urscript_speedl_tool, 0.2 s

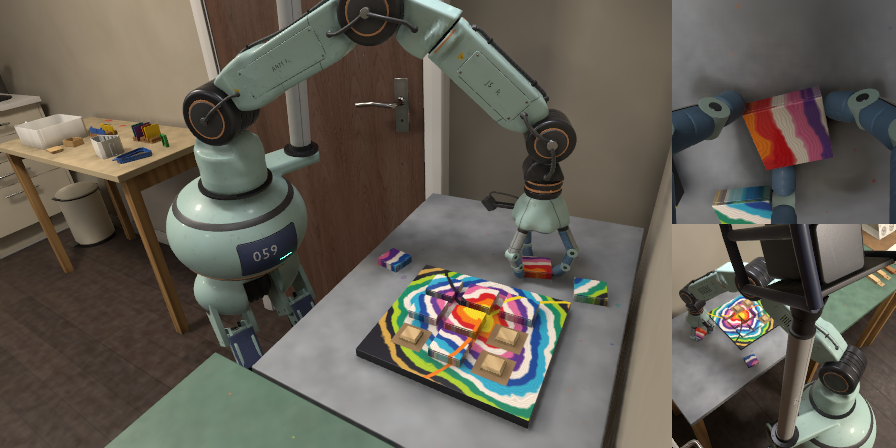R 321 507 697, 1 100 0, 89 -1 45, 59, tips 0 -37 147, 32 19 147, -33 19 147. Base. Camera 525, -5 48 88, 99 11 0

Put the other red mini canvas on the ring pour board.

speedl(in_tool([0.000, 0.000, 0.000, 0.00, 0.00, 0.00]), a=5)
rq_move(180)
set_thumb([0.000, 0.000, 0.000])
set_index([-0.008, -0.003, -0.004])
set_middle([0.009, -0.006, -0.004])
set_base([0.000, 0.000, 0.00])
